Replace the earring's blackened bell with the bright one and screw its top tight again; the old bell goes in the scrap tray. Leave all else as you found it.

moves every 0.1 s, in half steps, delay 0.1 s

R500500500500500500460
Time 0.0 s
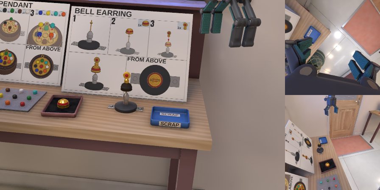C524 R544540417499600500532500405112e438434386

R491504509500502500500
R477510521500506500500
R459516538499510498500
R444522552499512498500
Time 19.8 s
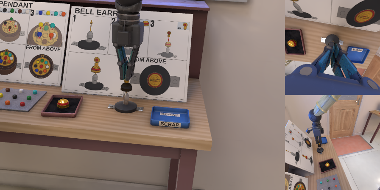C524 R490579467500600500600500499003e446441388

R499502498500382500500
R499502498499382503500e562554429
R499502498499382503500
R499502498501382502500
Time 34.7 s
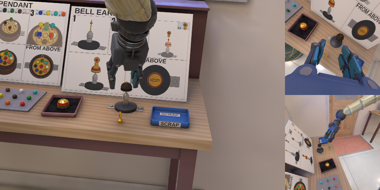C524 R489575447489588547597500523050e460464324

R501496536454500490500
R502498538453498488500
R502498542456498489500
R499500546459500490500
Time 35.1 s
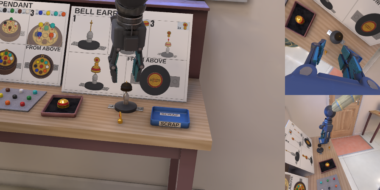C524 R490574455497599516597500523050e455448356

R499506550474500493500
R499512555e504510572
R502520538498500501500
R502526517
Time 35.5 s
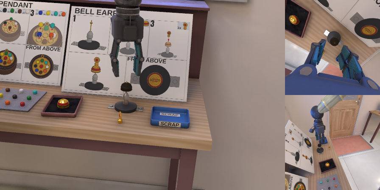C524 R490576465500600500597500523050e454448375

R499516507
hold
hold
hold
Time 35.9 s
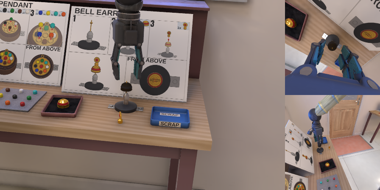C524 R490578467500600500597500523050e455449376

hold
hold
R499516498
R499530498
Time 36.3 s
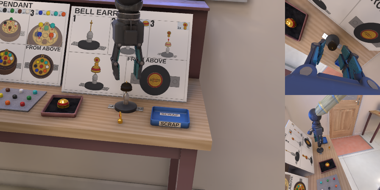C524 R490580467500600500597500523050e455449377

R500534500
R500530500
R500524500
R500518500
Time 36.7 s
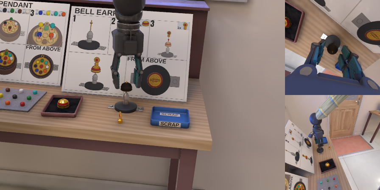C524 R490586466500600500597500523050e457452379

R500510500
hold
hold
R500500500500500500476
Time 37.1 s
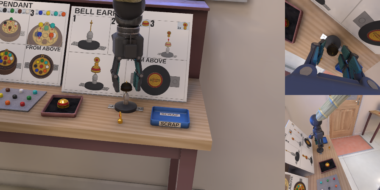C524 R490588466500600500597500523050e458452380

R500500500
hold
hold
hold
R500500500499500498493
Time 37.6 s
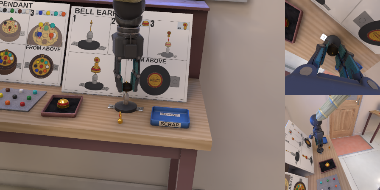C524 R490588466500600500597500523031e458452380

hold
R498498501500500500500
hold
R500500500
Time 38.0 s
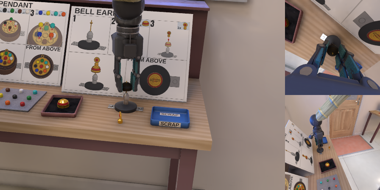C524 R490588466500600500597500523031e457452380

hold
R500490500
R500472500
R505452497
R516434492500504500500e489482465
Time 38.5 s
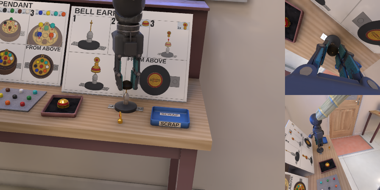C524 R490584466500600500597500523031e456450378

R542446478500510500500
R576484460500520500500
R600512450500526500500
R605520447500528500500
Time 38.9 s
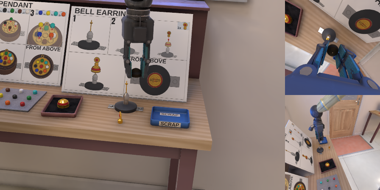C524 R502576460500600500599500512031e458451371

R590528453500526500500
R571542463499522498500e529536496
R546556476499516498500
R524558490499512498500
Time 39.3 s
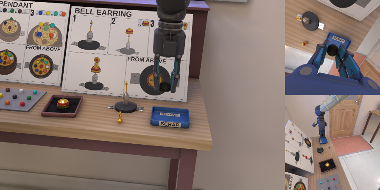C524 R520584451499600500600501494031e464459369

R507548496
R500536500499502498500
R500522500
R500510500
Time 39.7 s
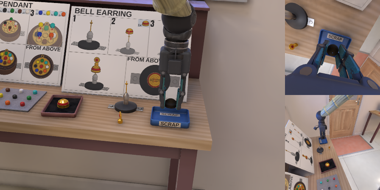C524 R522594450500600500600500490031e466463372

hold
hold
hold
hold
R500518500
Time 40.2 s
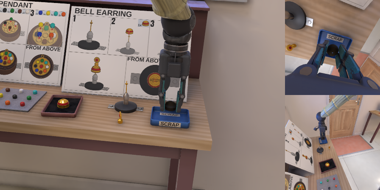C524 R522594450500600500600500490031e466463372

R502536499
R503538501
R501528502502500499500
R497516499
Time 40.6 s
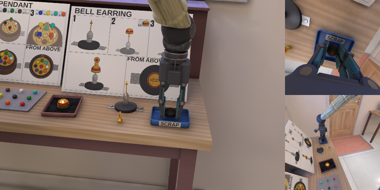C524 R523601450500600500600500490031e469467374

R499508498
hold
hold
hold
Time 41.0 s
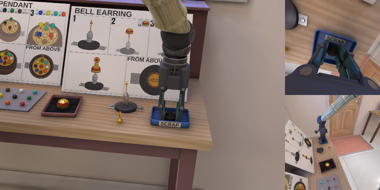C524 R523603449500600500600500490031e469467374

hold
hold
R498500501500500500510
R498500501500500500509
hold
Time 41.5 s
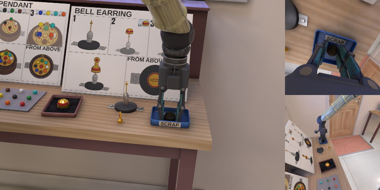C524 R522603450500600500600500490041e469467374

hold
hold
hold
R500478500e495494491
R500452500e489482483
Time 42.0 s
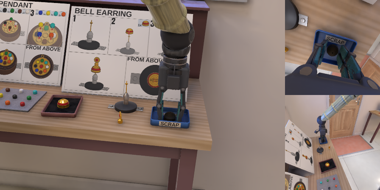C524 R523601450500600500600500490040e468466373

R498426501e480466479
R492410502e471456479
R467406506e462446479
R438416510498498501511
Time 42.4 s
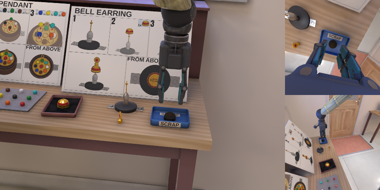C524 R520583450500600501600500490040e462457368

R408444514498496501500
R389476517
R383496518500496500500e459456508
R380500518501496502500
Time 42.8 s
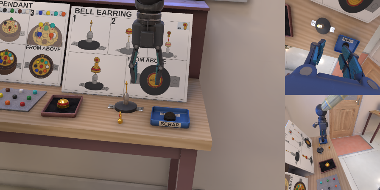C524 R497576453501600500600499493051e451444369

R380500518499496503500
R380500518
R380502520499496503500
R380502518501496502500e457468525
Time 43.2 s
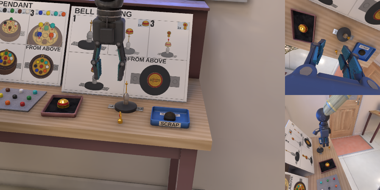C524 R471576457500600500600499496051e441435375

R386504515501496502500e458470527
R391508516501496502500e461476534
R411528515e474488545
R434546512498498501500e488502554
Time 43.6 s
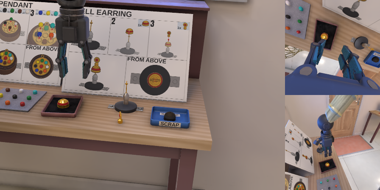C524 R448578460501600500600499498051e432429383

R463556506e503512553
R484552504501498502500e510516545
R494542501e510516533
R497530499e509512522
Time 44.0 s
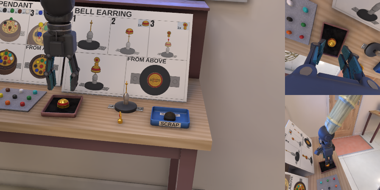C524 R443589461500600500600500500051e433432393

R499516498e506506511
R500504500
hold
hold
hold
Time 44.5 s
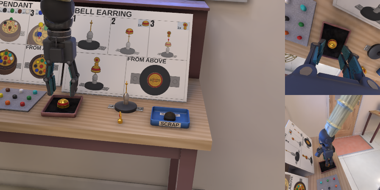C524 R443591461500600500600500500052e433433395

R498516505
R496532509500500500494
R496540509
R497538504
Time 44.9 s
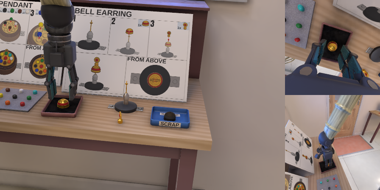C524 R442597463500600500600500500045e434436401

R499530498
R500520500
R500512500
hold
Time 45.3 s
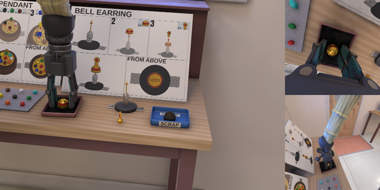C524 R442602462500600500600500500045e435438405

hold
R498498501500500500480
hold
hold
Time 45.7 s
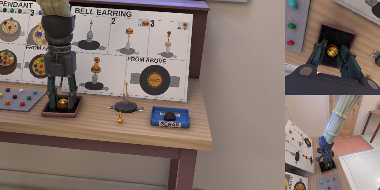C524 R442602463500600500600500500030e435438405

hold
hold
R500500500500500500494
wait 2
R500476500
R500450500
R499424498
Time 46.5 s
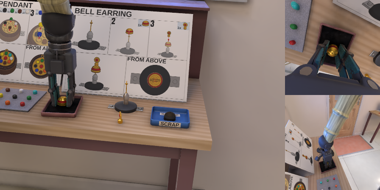C524 R442597463500600500600500499030e434436401

R504408500500498500500e488466416
R529404503500490500500e506480404
R559412505500484500500
R592446508499482503500
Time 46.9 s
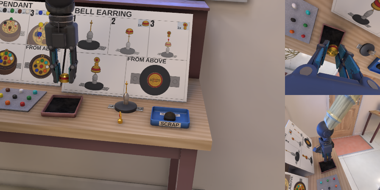C524 R449577463501600501600499506030e434431382

R616482509498482501500
R624500512500482500500
R618502510499482498500e562552481
R606502508499486498500
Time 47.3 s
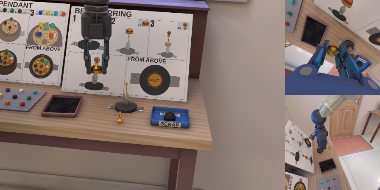C524 R474574465499600500598501520030e448441375

R594506507501492497500
R567522508
R541534505
R520538503
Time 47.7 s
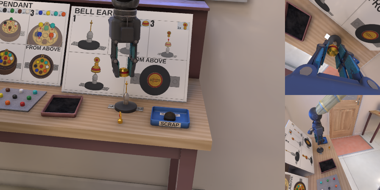C524 R489578466500600500597500523030e455449376

R507530501
R499518498
R498504501500500500500
hold
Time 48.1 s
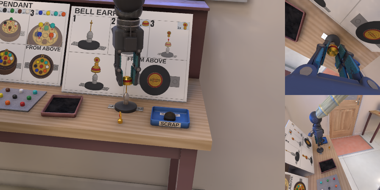C524 R490583466500600500597500523030e456450377

hold
hold
R500508500
R498514501
R498514501
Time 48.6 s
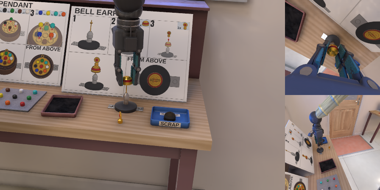C524 R490584466500600500597500523030e457451378

R500510500
R499508498
R500508500
R500506500
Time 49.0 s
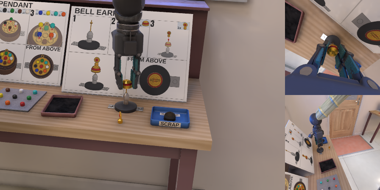C524 R490586466500600500597500523030e457452379

R500506500
R500506500
R500506500
hold
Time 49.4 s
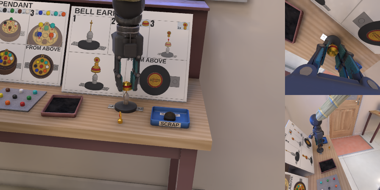C524 R490588467500600500597500523030e458453380

hold
hold
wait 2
R500500500500500500515
hold
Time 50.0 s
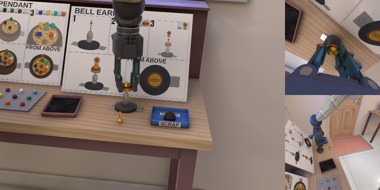C524 R490588466500600500597500523030e458453380

hold
hold
hold
hold
R498478501
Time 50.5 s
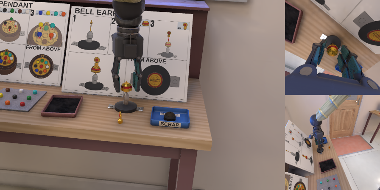C524 R490588466500600500597500523046e458453380

R498458496e490486476
R496448475
R494454449
R492470421
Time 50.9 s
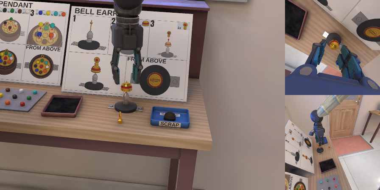C524 R489578461500600500597500523046e454448371

R488494405
R491520414e496496437
R494540437
R497552468
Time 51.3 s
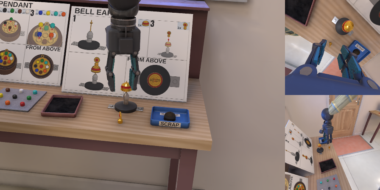C524 R488581443500600501597500523046e453446357

R497552490
R500542500
R500528500
R500514500
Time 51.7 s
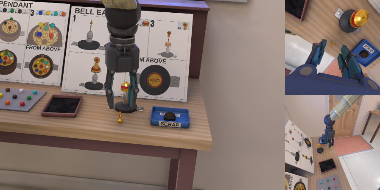C524 R487591442500600500597500523046e456449361

hold
R500500500
hold
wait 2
R497514504500500500478
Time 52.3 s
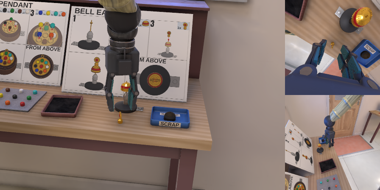C524 R487591442500600500597500523046e456449361

R497530506
R498536505
R499532503e515518515
R498526501
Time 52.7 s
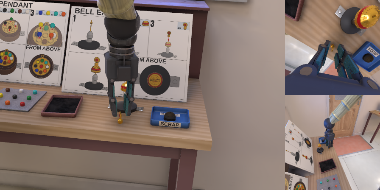C524 R487597443500600500597500523024e459452365

R500520500
hold
hold
R498500501500500500476
